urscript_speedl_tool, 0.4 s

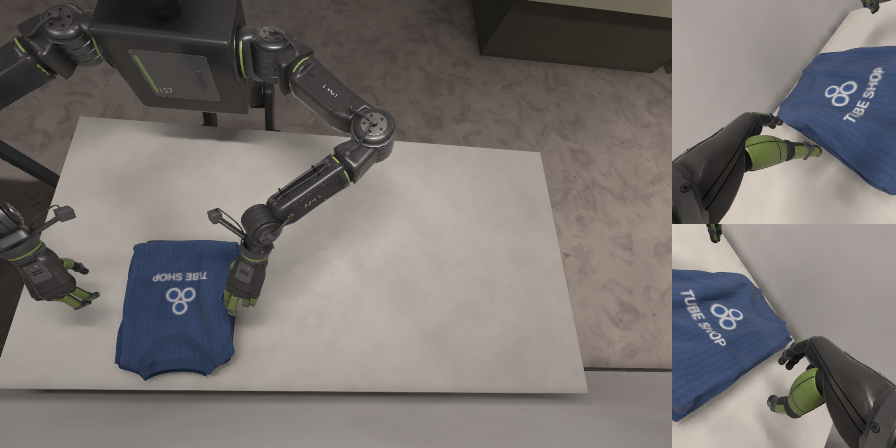R -510 797 93, 0 100 -1, 45 -1 -89, 49, tips 15 15 125, 24 79 126, 6 79 126, -10 40 66, -22 39 59. L -144 795 99, 0 100 0, 41 0 91, 72, tips 61 -30 120, 24 -114 121, 6 -120 123, -12 -53 103, -27 -60 99. Base. Camera 1740, 9 95 31, 100 -10 0

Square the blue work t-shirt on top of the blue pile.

speedl(in_tool([0.000, 0.000, 0.000, 0.00, 0.00, 0.00]), a=5) # right
rq_move(123) # right
set_thumb([0.000, 0.000, 0.000]) # right
set_index([0.000, 0.000, 0.000]) # right
set_middle([0.000, 0.000, 0.000]) # right
set_ring([0.000, 0.000, 0.000]) # right
set_little([0.000, 0.000, 0.000]) # right
speedl(in_tool([0.000, 0.000, 0.000, 0.00, 0.00, 0.00]), a=5) # left
rq_move(0) # left
set_thumb([-0.040, 0.030, -0.004]) # left
set_index([0.000, 0.003, 0.002]) # left
set_middle([0.000, 0.009, 0.001]) # left
set_ring([0.001, 0.003, -0.031]) # left
set_little([0.006, 0.009, -0.039]) # left
set_base([0.000, 0.000, 0.000])
